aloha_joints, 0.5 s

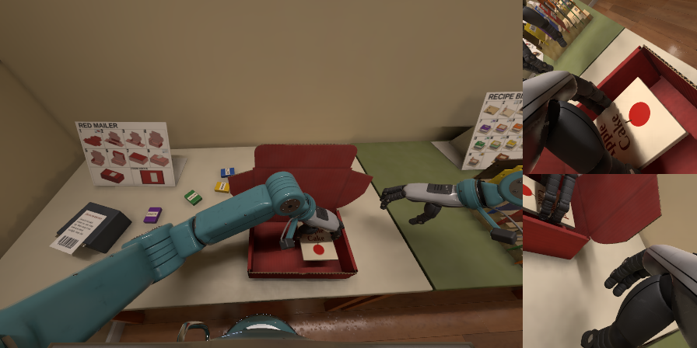R joints -10 70 11 110 96 -59 -43, 398 -381 118, 4 5 -100, 64 77 7, 59, tips 15 10 124, 21 84 125, 4 84 125. L joints 47 -1 -65 94 46 -73 -14, 352 -152 71, 3 0 -100, -4 100 0, 85, tips 14 3 124, 21 -97 125, 4 -98 126. Torso joints 332. Base. Head 0 48. Camera 138 0 566, 67 0 -74, 0 -100 0
[0.827, -0.021, -1.141, 1.637, 0.803, -1.275, -0.240, 0.89, 0.014, 0.003, 0.124, 0.021, -0.097, 0.125, 0.004, -0.098, 0.126, -0.172, 1.218, 0.199, 1.917, 1.675, -1.032, -0.743, 0.62, 0.015, 0.010, 0.124, 0.021, 0.084, 0.125, 0.004, 0.084, 0.125, 0.332, 0.000, 0.000, 0.000, -0.001, 0.837]

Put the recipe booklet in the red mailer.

[0.758, -0.008, -1.182, 1.526, 0.773, -1.140, -0.324, 0.74, 0.015, -0.011, 0.125, 0.021, -0.086, 0.126, 0.004, -0.095, 0.126, -0.172, 1.218, 0.199, 1.917, 1.676, -1.032, -0.743, 0.62, 0.015, 0.009, 0.124, 0.021, 0.084, 0.125, 0.004, 0.084, 0.125, 0.332, 0.000, 0.000, 0.000, -0.003, 0.839]
